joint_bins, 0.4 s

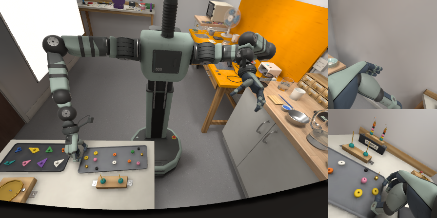R joints 125 73 15 103 6 4 -53, 479 -375 26, 5 34 -94, 99 -13 1, 16, tips 14 19 90, 14 59 91, 5 36 62, -9 34 55. L joints 135 80 85 143 76 19 43, 455 259 352, 60 -61 -52, -68 -73 7, 81, tips 13 10 103, 18 -89 104, 3 -89 105, -11 -90 102. Torso joints 774. Base. Camera 861 -95 682, -72 11 -68, 7 99 9

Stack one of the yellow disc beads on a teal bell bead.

101 117 134 121 108 132 132 33 128 129 128 128 127 128 128 128 127 128 128 128 129 128 128 129 129 128 129 255 128 128 128 128 128 128 128 128 128 128 128 128 128 128 128 128
